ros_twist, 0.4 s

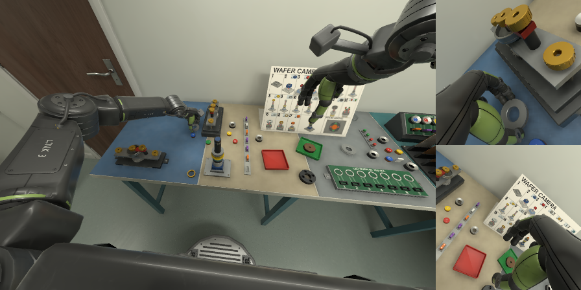R 432 -195 314, 0 0 -100, 100 0 0, 56, tips 15 11 125, 24 82 126, 6 82 125, -10 40 66, -21 39 59. L 654 189 15, 1 0 -100, -98 18 -1, 45, tips 15 -12 125, 24 -72 125, 6 -73 126, -10 -40 66, -22 -39 60. Base. Head 6 50. Camera 100 7 545, 63 6 -77, 10 -99 0

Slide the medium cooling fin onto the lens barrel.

right_twist: {linear: {x: 0.001, y: 0.000, z: 0.000}, angular: {x: 0.00, y: 0.00, z: 0.00}}
right_gripper: {position: 0.056}
right_thumb: {thumb_x: 0.000, thumb_y: 0.000, thumb_z: 0.000}
right_index: {index_x: 0.000, index_y: 0.000, index_z: 0.000}
right_middle: {middle_x: 0.000, middle_y: 0.000, middle_z: 0.000}
right_ring: {ring_x: 0.000, ring_y: 0.000, ring_z: 0.000}
right_little: {little_x: 0.000, little_y: 0.000, little_z: 0.000}
left_twist: {linear: {x: 0.000, y: 0.000, z: 0.051}, angular: {x: 0.00, y: 0.00, z: 0.00}}
left_gripper: {position: 0.028}
left_thumb: {thumb_x: 0.002, thumb_y: -0.037, thumb_z: -0.005}
left_index: {index_x: 0.001, index_y: 0.019, index_z: -0.004}
left_middle: {middle_x: 0.000, middle_y: 0.017, middle_z: -0.006}
left_ring: {ring_x: 0.000, ring_y: 0.000, ring_z: -0.011}
left_little: {little_x: 0.003, little_y: 0.001, little_z: -0.009}
cmd_vel: {linear: {x: 0.000, y: 0.000}, angular: {z: 0.000}}
head: {pan: 0.00, tilt: 0.00}
